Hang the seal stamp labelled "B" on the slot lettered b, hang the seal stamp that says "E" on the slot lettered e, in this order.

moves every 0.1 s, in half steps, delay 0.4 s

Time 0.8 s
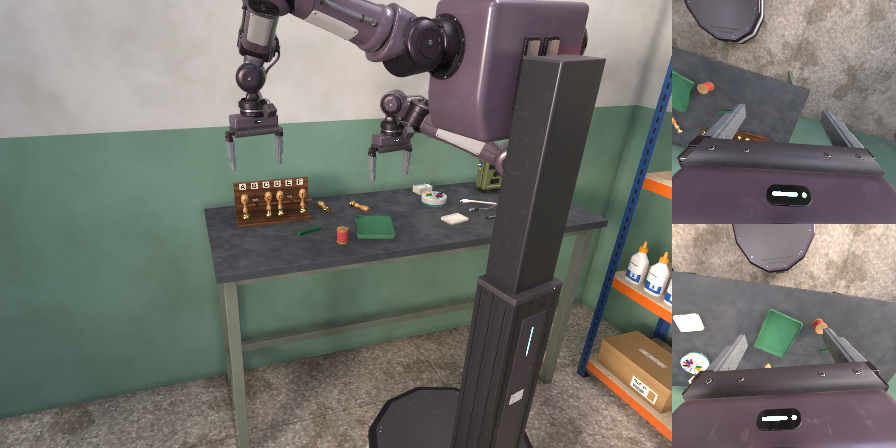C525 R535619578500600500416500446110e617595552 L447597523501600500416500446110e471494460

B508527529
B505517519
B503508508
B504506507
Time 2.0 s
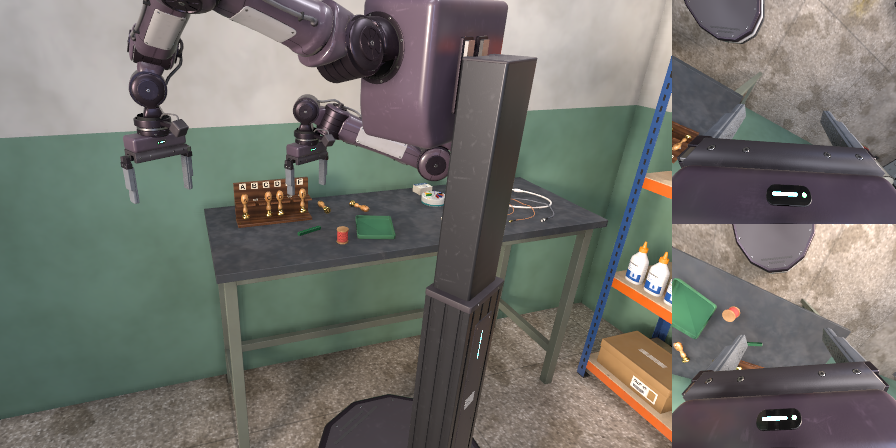C525 R474619546500600500436500423110e559595545 L406597468500600500436500423110e448494415

B521530538
B515521526
B507510513
hold
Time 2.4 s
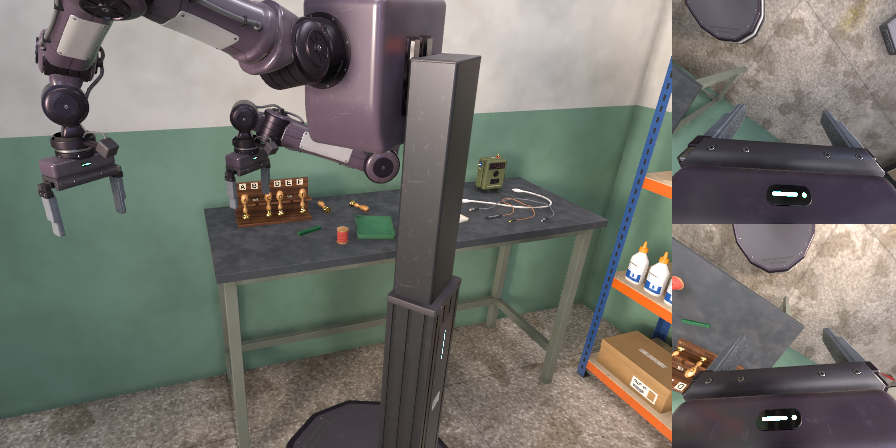C525 R446619527501600500448500415110e535595541 L390597440501600500448501415110e441494397

hold
hold
hold
hold
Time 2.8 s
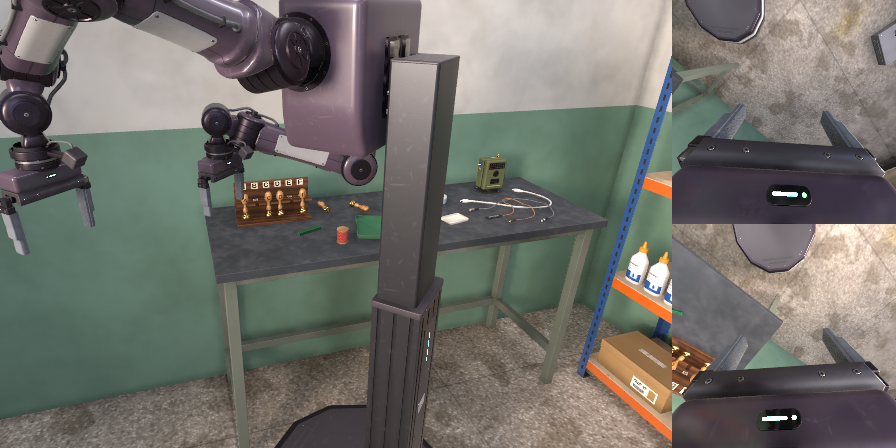C525 R435619518500600500454501411110e520595536 L385597427501600500454501411110e438494384

hold
hold
hold
hold
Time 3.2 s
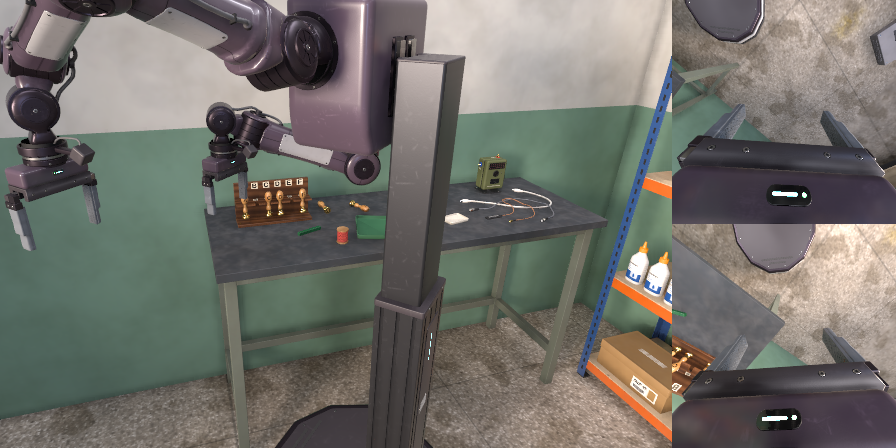C525 R436619519500600500453500412110e520595536 L386596428500600500453500412110e438494385

R507500504
R508502508
R516504519501502502500
R528510534503504503500
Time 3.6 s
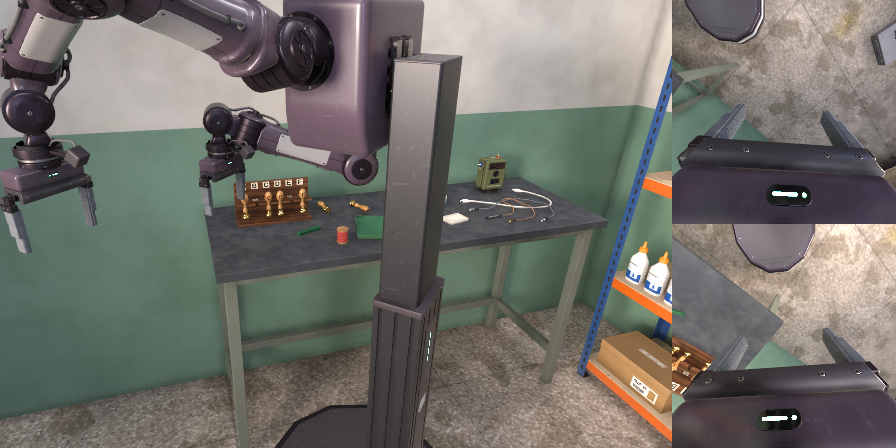C525 R436619518500600500453500411110e519595536 L386597427500600500453500412110e438494385

R544516553505504505500
R558522571506504508500
R568526581506506508500
R575528587506506508495
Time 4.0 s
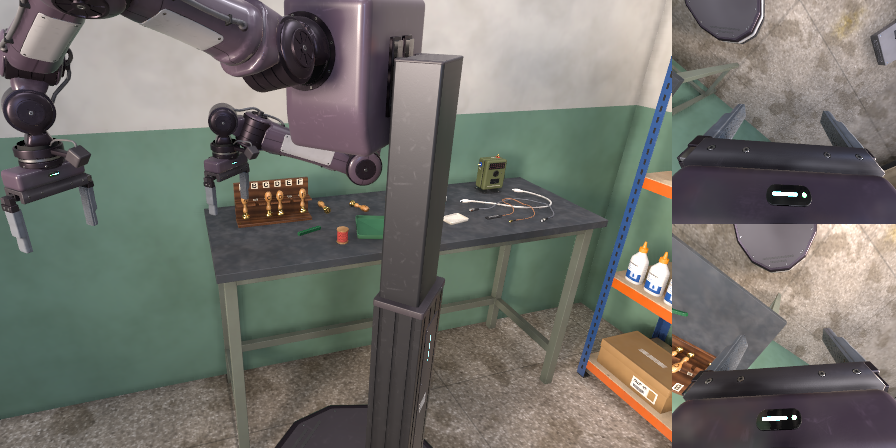C525 R439620522499600501452501412110e524596538 L385597427501600500453500412110e438494385

R574528589508506508500
R574528589508506508486
R574530589508506508500
R574530589508506508486
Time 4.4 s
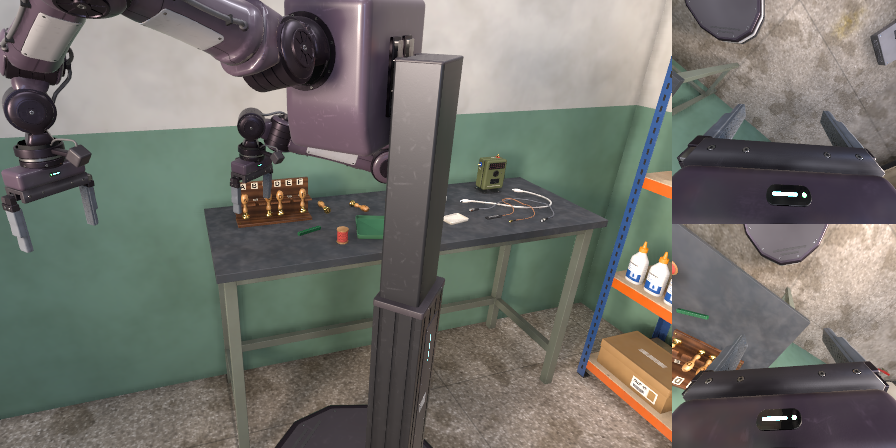C525 R451625537494600505449502414110e538596544 L386596428500600500453500412110e438494385

R574528591506506508500
R574528591506506508489
R574528591508508508500
R569526586508508508500
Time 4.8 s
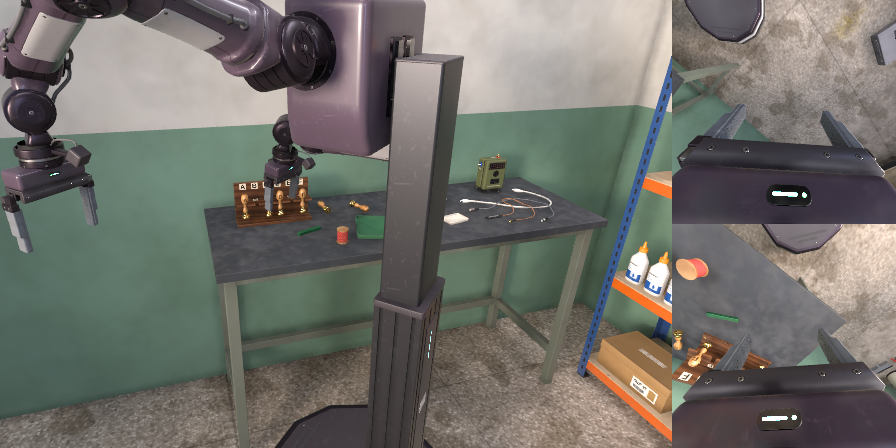C525 R470633560487598512445503417085e566589543 L386597427500600500453500412110e438494385

R544518553e473494427
R516508517e495500495
Re510504525
Re510504527
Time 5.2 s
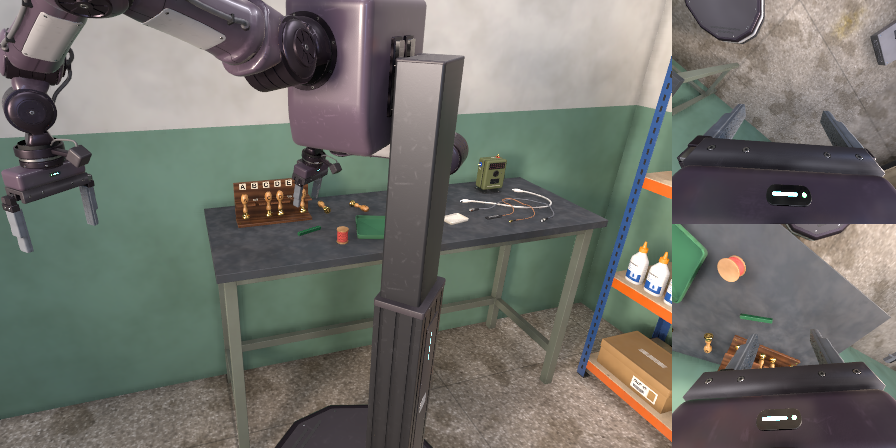C525 R484638577483597517441504419074e572584525 L386597427500600500453500412110e437494385

Re506506524
Re504506526
R518506519501502502490
R547518557502504507500e479506476
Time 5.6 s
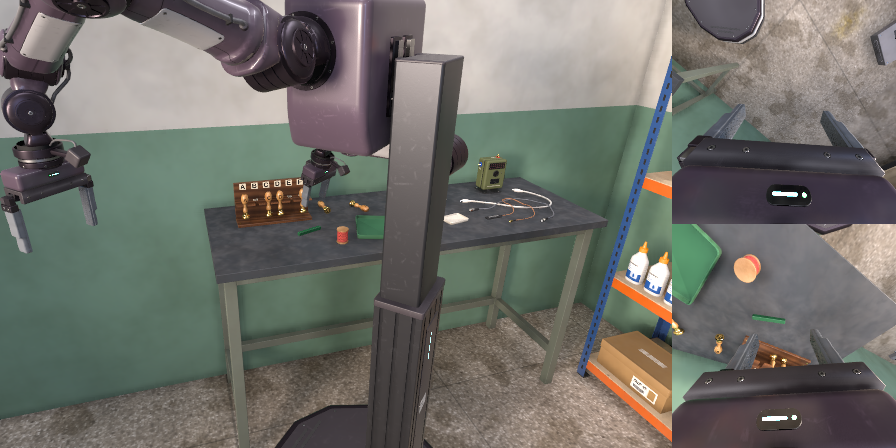C525 R487640581482596519440504420074e569583518 L386597428500600500453500412110e437494385

R570528582504504509479e465510468
R576530590506506510500
R576530592506506510485
R575528594506506510500
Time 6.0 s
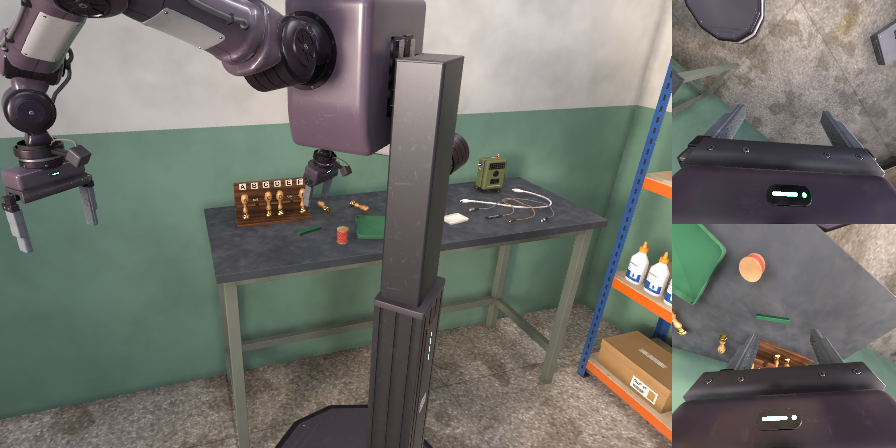C525 R492641587480596521439504421074e569584519 L386597427500600500453500412110e437494385

R576528592506506508500
R576526592506506508500
R576526592506506510500
R574528589508506510500
